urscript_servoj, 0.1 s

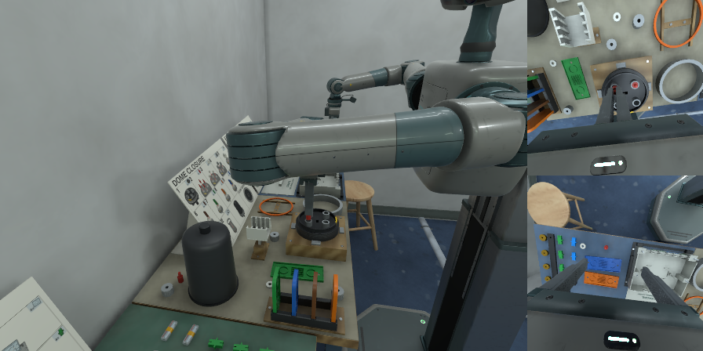R joints 75 101 -83 118 -91 82 -163, 351 -604 169, 0 0 -100, 0 100 0, 128. L joints 89 20 -100 126 -97 82 -73, 420 23 133, 0 0 -100, 0 -100 0, 6. Torso joints 742. Base. Camera 373 785 601, 22 -88 -41, -97 -22 -4
servoj([1.3152, 1.7712, -1.4418, 2.0553, -1.5844, 1.4393, -2.8523]) # right
rq_move(0) # right
servoj([1.5465, 0.3441, -1.7442, 2.2028, -1.6988, 1.4357, -1.2747]) # left
rq_move(242) # left
set_torso([0.742])
set_base([0.000, 0.000, 0.0000])

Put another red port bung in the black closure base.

servoj([1.5359, 0.3432, -1.7521, 2.2009, -1.7143, 1.4318, -1.2736]) # left
rq_move(254) # left
set_base([0.000, 0.000, 0.0007])
